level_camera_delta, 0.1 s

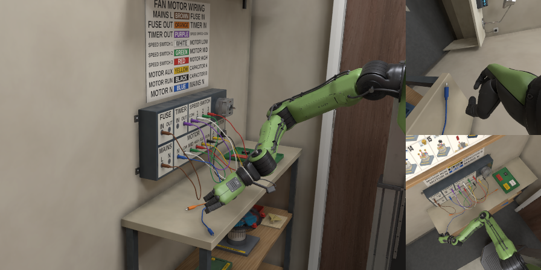R 34 561 1216, -58 72 39, -55 1 -84, 11, tips 17 28 106, 18 65 108, 6 43 74, -10 40 66. Base. Camera 647, 1 25 97, 100 -2 0

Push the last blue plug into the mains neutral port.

R500521500500500501499t500500500i500500500m500500499r500500500 B500500500
